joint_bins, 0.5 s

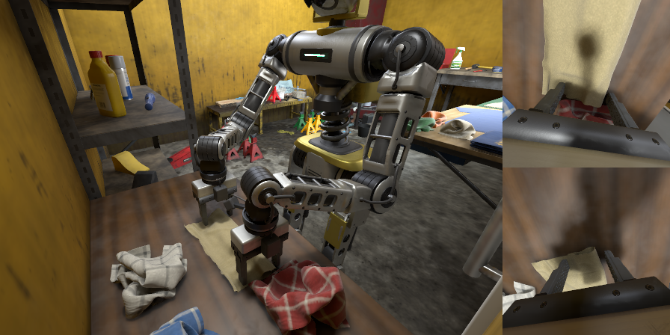R joints 36 1 -49 77 27 -100 -43, 434 -1 833, 1 0 -100, -100 -3 -1, 67. L joints 17 9 -11 94 12 -109 103, 431 215 833, 1 0 -100, -100 -3 -1, 77. Torso joints 485. Base. Camera 628 517 1269, -46 -76 -46, -85 52 -2

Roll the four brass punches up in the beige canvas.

128 128 128 127 128 129 127 141 128 128 128 128 128 127 128 165 128 128 128 128
